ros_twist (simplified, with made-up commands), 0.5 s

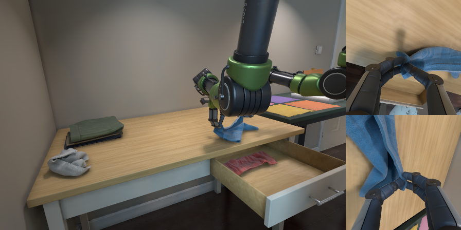R 585 -174 898, 56 18 -81, 77 25 59, 0, tips 0 -4 142, 12 6 144, -12 7 144. L 520 14 892, -5 -10 -99, 37 -93 8, 0, tips 0 7 142, 12 -7 144, -12 -9 145. Base. Camera -201 533 1184, 90 -36 -26, -38 -92 -5

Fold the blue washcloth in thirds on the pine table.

right_twist: {linear: {x: 0.058, y: 0.017, z: 0.001}, angular: {x: 0.01, y: -0.04, z: -0.02}}
right_gripper: {position: 0.000}
right_thumb: {thumb_x: 0.000, thumb_y: 0.000, thumb_z: 0.000}
right_index: {index_x: 0.000, index_y: 0.000, index_z: 0.000}
right_middle: {middle_x: 0.000, middle_y: 0.000, middle_z: 0.000}
left_twist: {linear: {x: 0.057, y: 0.019, z: 0.003}, angular: {x: -0.01, y: 0.06, z: -0.03}}
left_gripper: {position: 0.000}
left_thumb: {thumb_x: 0.000, thumb_y: 0.000, thumb_z: 0.000}
left_index: {index_x: 0.000, index_y: 0.000, index_z: 0.000}
left_middle: {middle_x: 0.000, middle_y: 0.000, middle_z: 0.000}
cmd_vel: {linear: {x: 0.000, y: 0.000}, angular: {z: 0.000}}
